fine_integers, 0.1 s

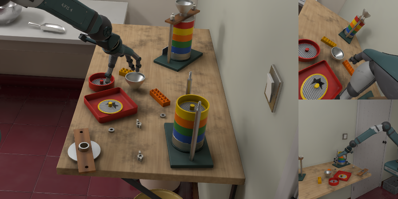R 379 561 143, 0 0 -100, 52 86 -1, 96, tips 16 -17 120, 21 109 123, 4 112 122. Base. Camera 654 -562 815, -13 82 -55, 98 19 5
37928,56121,14290,-8411,-30241,90,9600,1559,-1738,11967,2135,10900,12287,377,11187,12220,0,0,0

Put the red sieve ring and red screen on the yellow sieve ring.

34004,60233,12552,-7214,-30555,104,9600,1538,-1690,12020,2171,11305,12022,383,11179,12222,-3,0,1
